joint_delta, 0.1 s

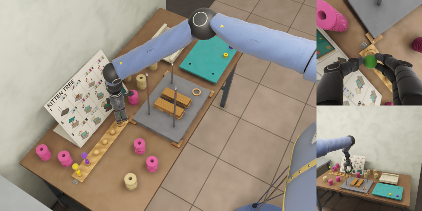R joints 87 16 -124 57 -57 16 6, 961 -183 80, 0 1 -100, -65 76 0, 29, tips 0 -26 176, 15 23 177, -15 27 178. Torso joints 789. Base. Camera 424 588 1501, 22 -52 -83, -93 -37 -1

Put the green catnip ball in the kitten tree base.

R538531496543486509501485t500517494i500489496m500483495 B500500500
